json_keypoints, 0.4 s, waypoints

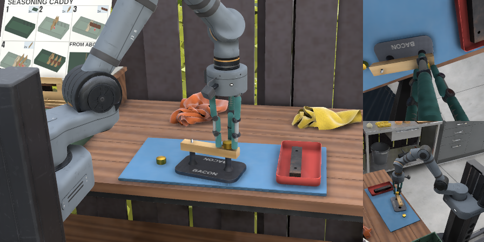R 444 -326 104, -1 0 -100, 39 -92 0, 34. Camera -795 -570 674, 89 26 -37, 26 -96 -5
{"arm": {"points": [445.1, -326.5, 224.4, 433.8, -301.6, 104.6, 454.7, -351.1, 104.3]}}

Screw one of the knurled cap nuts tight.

{"arm": {"points": [444.5, -326.2, 224.3, 418.1, -319.6, 104.4, 470.4, -332.1, 104.2]}}
